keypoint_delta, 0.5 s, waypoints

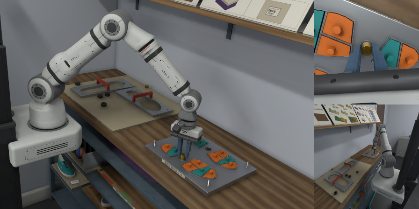R 163 717 1160, 0 100 0, -89 0 45, 20. Base. Camera 763, 4 41 91, 100 -9 0

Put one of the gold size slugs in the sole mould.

R500508500483500509518500492 B500500500
